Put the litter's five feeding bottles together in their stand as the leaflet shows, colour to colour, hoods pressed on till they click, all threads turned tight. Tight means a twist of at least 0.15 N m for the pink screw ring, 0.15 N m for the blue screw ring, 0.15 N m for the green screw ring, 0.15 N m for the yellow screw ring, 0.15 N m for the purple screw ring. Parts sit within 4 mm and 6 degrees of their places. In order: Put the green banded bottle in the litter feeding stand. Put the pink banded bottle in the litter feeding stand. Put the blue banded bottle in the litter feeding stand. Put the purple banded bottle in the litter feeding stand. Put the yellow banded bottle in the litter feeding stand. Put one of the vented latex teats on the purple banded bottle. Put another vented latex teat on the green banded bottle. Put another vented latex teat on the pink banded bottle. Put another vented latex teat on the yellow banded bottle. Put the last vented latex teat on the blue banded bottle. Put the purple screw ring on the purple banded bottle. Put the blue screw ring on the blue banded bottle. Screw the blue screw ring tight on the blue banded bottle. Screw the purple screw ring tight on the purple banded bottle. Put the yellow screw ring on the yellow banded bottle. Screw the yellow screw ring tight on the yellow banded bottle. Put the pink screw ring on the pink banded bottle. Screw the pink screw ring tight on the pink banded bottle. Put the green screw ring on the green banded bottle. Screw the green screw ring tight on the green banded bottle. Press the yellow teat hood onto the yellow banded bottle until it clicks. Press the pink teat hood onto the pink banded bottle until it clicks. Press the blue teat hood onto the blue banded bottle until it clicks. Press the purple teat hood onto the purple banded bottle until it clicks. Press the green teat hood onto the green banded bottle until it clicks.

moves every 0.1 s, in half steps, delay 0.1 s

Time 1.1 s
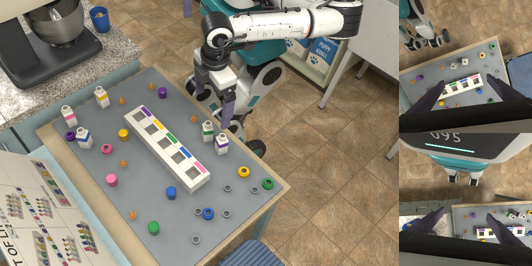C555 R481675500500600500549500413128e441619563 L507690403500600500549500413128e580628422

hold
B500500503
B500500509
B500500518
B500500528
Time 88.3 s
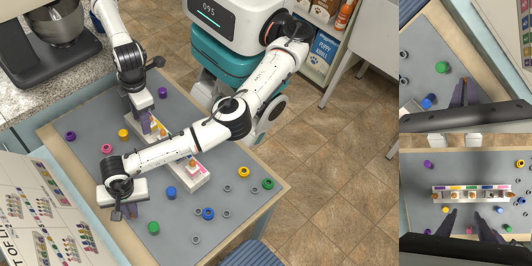C555 R456711405500600500552500414052e430645476 L449748349500600500402500481009e517665376

R496502500 L500496500
R471508505500498500500 L501470502
R444516512500494500500 L505442506e521460483
R422524518500492500500 L520426528e545444474
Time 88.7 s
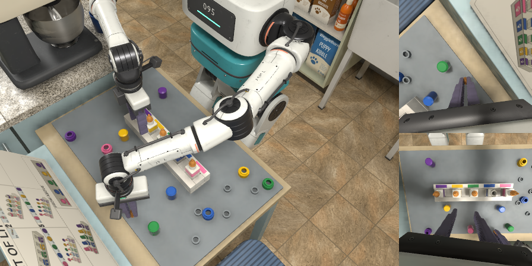C555 R450713406500600500554500416052e428646478 L450741350500600500402500481009e520661375

R407534519500494500500 L537426553500500500500e564436467
R401540520500494500500 L549432569
R401542521500494500500 L555438576
R403544521501494502500 L556442577
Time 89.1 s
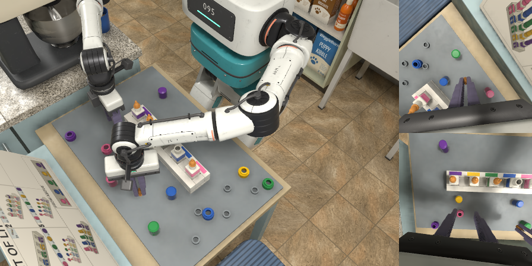C555 R429721411501600500558500418052e421651485 L459726363499600499402499481009e534648368

R402546519499494503500 L556442577
R402544519498494501500 L557446579e548462494
R403544521500494500500 L558452583e544462499
R402544519501494502500 L560470586
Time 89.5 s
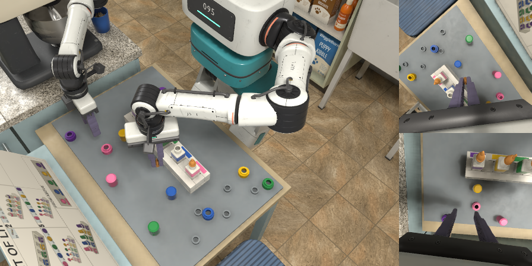C555 R408731415501600500561500421052e417657490 L472715381499600499402499481009e546640366

R404544518499494503500 L558492583
R418538515498492501500 L545524560
R435528514 L526544536
R465516506501496502500 L511536517
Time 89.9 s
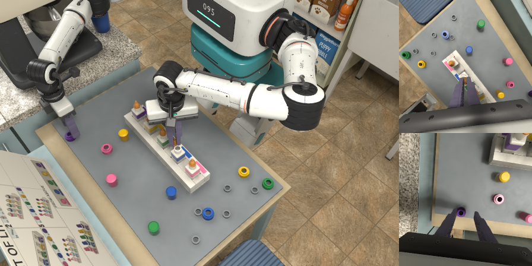C555 R390739419501600500565499424052e418663489 L482718394500600499402500481009e550641365

hold
hold
R499498498
hold
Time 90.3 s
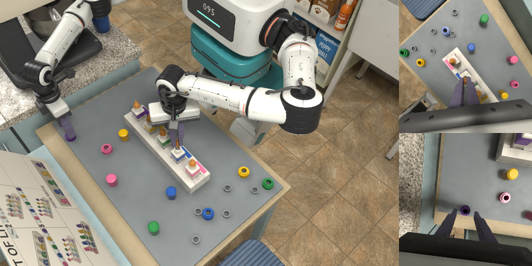C555 R389740420500600500566500425052e419663488 L482720394500600500402500481009e550641365

R500500500
L500502500
L500510500
L502520499
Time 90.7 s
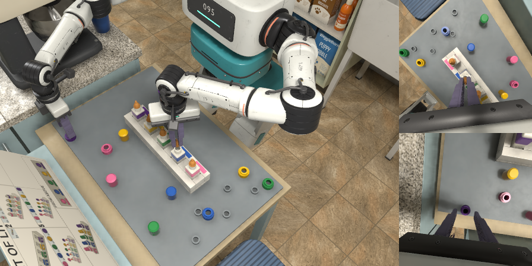C555 R389740420500600500566500425052e418663488 L482720394500600500402500481009e550642365

L502520499e502500499
L502514499
L500512500
L500514500
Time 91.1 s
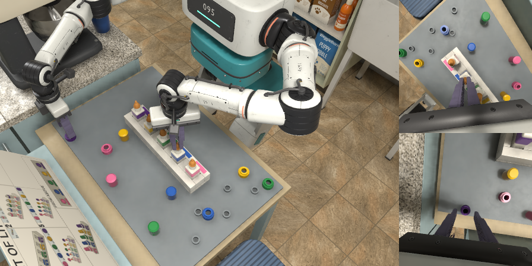C555 R389740420500600500566500425052e418663488 L482724394500600500402500481009e550642365

L500510500
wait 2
L500502500500500500540
L500502500500500500540
L500502500500500500540
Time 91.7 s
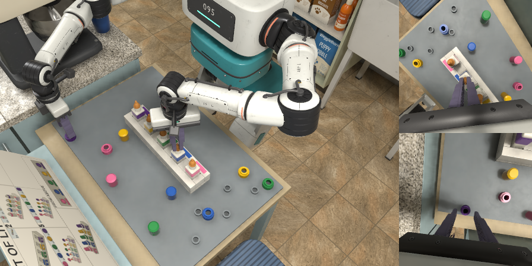C555 R389740420500600500566500425052e418663488 L482725394500600500402500481009e550643364

L500502500500500500540
L500500500500500500526
hold
L500482500
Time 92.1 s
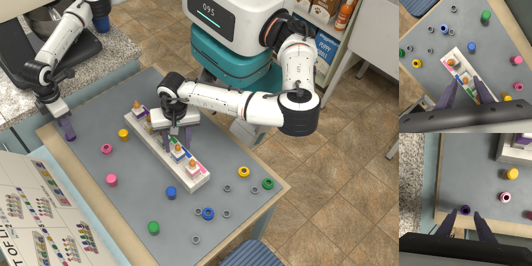C555 R389740420500600500566500425052e418663488 L482725394500600500402500481049e550643364

L499454498
L507440483500490500500
L525444456500476500500
L540462431500466500500
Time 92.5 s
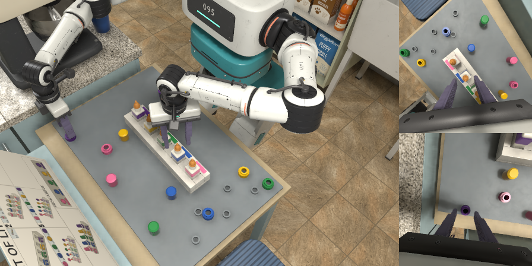C555 R389740420500600500566500425052e418663488 L483716392500600500403500476052e555640365

L549488414500462500500e572504496
L553508407502462499500e568512498
L552514406500462500500e560518500
L550528411499462498500
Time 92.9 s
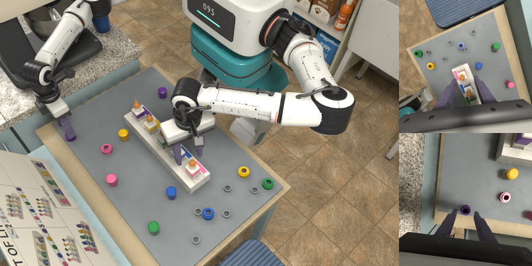C555 R389740420500600500566500425052e418663488 L494714373499600501414500449052e570642364

L545550420499462498500
L538572432499462498500
L530588448497462499500
L523586460497462499500
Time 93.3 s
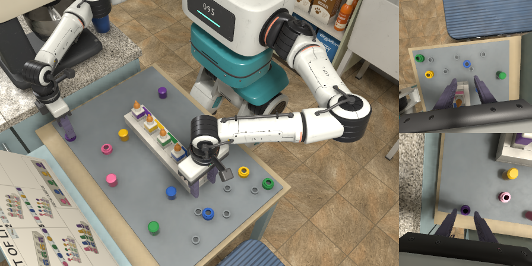C555 R389740420500600500566500425052e418663488 L503726356500600501432501427052e577650363

L518574469498462501500e506518499
L512550479498470501500
L506522490
hold
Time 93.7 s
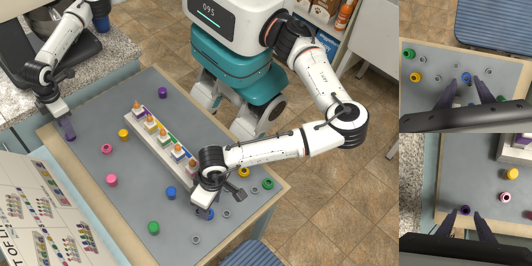C555 R389740420500600500566500425052e418663488 L506740350500600500452500412052e578653363

L498498501
hold
R500506500 L496506502
R500518500 L495518503
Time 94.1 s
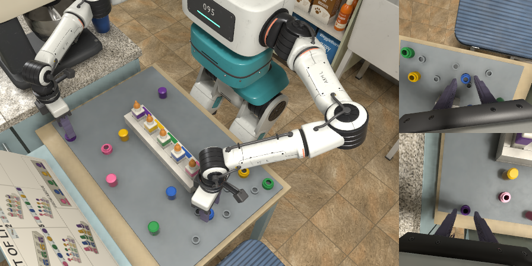C555 R389740420500600500566500425052e419664488 L506740350500600500451500413052e577653363

R500530500 L495528503
R500536500 L496534502
R500532500 L498532501
R500526500 L499524498
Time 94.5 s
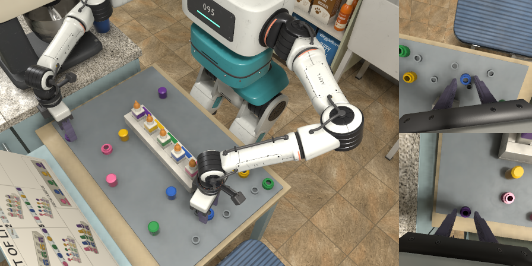C555 R389746420500600500566500425052e419667487 L505746351500600500451500413052e575655362

R500516500 L500516500
L500506500
hold
hold
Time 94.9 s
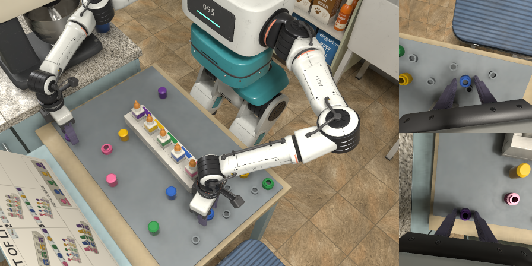C555 R389749420500600500566500425052e420668487 L505749351500600500451500413052e575656362

R498500501500500500460 L500500500500500500460
R498500501500500500460 L500500500500500500460
R500500500500500500460 L500500500500500500460
hold
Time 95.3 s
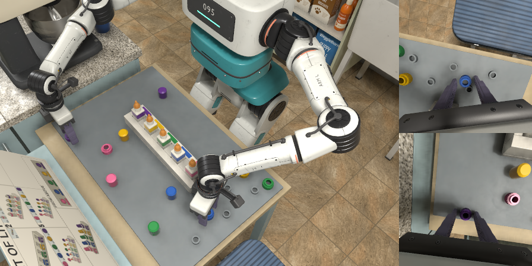C555 R389749420500600500566500425041e420668487 L505749351500600500451500413051e575656362

R500500500500500500460 L500500500500500500460
L500500500500500500466
hold
hold
R502484499500498500500 L500486500500496500500
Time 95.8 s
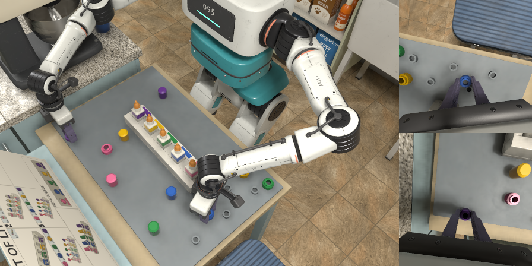C555 R389749420500600500566500425034e420668487 L505749351500600500451500413034e575656362

R502458499500494500500 L500462500500492500500
R518436505500484500500 L496434506500484500500
R544426512500474500500 L491414518500474500500e509468505
R565428519500468500500 L485406528500468500500e500462504
